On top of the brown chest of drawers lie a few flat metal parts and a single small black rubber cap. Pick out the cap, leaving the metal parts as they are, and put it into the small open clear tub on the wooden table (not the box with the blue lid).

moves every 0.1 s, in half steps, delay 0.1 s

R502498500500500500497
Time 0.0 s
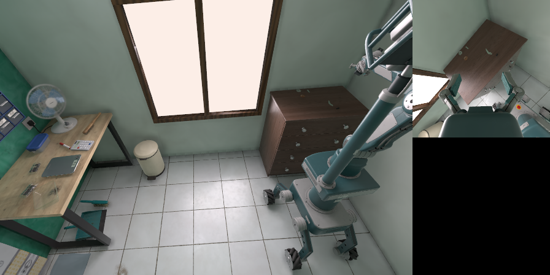C545 R709633510535562570573529438070

R509508506499498494500
R522526516498496486494
R536548526498494477500
R547566536497490471497
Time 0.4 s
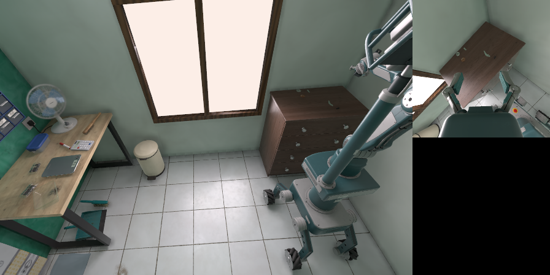C545 R713639513539560570577521440063

R550574541495486471500
R554580543492482474497
R552582543489478478500
R552582543487474482497
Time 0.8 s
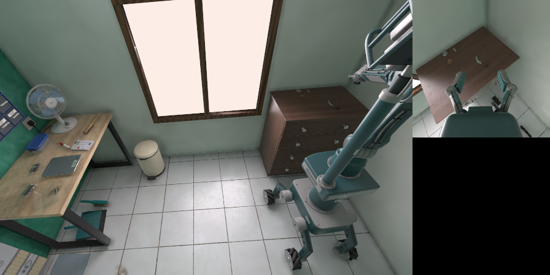C545 R724656522541556572586502450057

R550584543486472488500
R548584540485470493496
R539570533488474496500
R525544520492482499500
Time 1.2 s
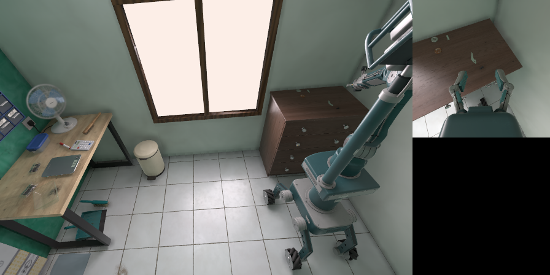C545 R733673530529562573595492469051

R516528513492488501500
R515524510492490501500
R515524510492490501500
R512526512494488501497
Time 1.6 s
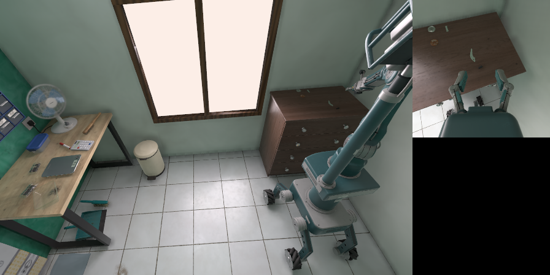C545 R737680533523566572597491478051

R519542519489482502500
R526562527485474504494
R526570529481470505500
R524570528479470507500
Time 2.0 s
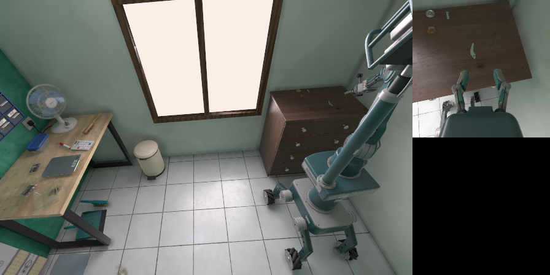C545 R741692539508574567600493496044

R519568523479472505500
R515566521481472505500
R508554515483476503500
R504546513484478501497
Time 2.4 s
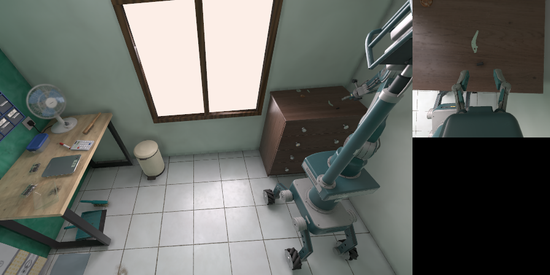C545 R745707543493583555599497517044

R500536510486482502500
R499526506490488500500
R498512502496494499500
hold
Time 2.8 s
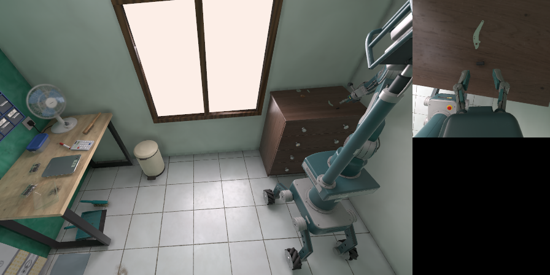C545 R745713545487587548596500526041

hold
R500496498500500500500
hold
R498498498
R495514503
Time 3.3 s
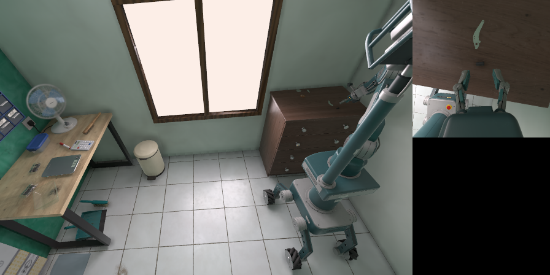C545 R745713545487587548596500527041

R492532511500498500500
R492542513
R494538511500498500500
R494532509
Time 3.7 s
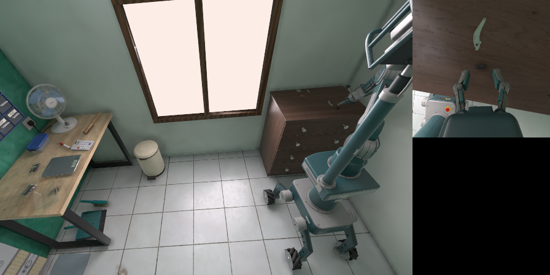C545 R743721548486587547596500528041

R495530507
R498524502500500500500
R498518500
R500508498
